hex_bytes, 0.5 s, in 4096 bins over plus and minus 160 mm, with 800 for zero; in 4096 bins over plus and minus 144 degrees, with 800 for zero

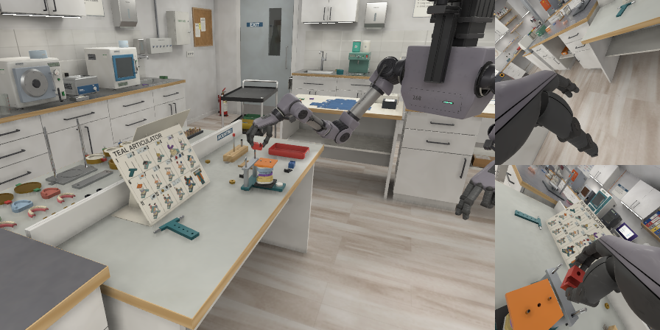R 44 447 1369, -25 97 -1, -93 -24 -28, 37, tips 15 21 124, 23 73 125, 5 73 125, -12 43 56, -28 40 51. L 613 436 780, 0 100 0, 91 0 42, 96, tips 15 10 124, 26 -103 125, 5 -104 125, -11 -40 66, -27 -37 59. Base. Camera 650, 0 37 93, 100 0 0

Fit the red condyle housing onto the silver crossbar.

9939A18CE7E27BD9B3C50800800800800800800800800800800800800800800800800800800800800800000800800800800800800800800800800800800800800800800800800
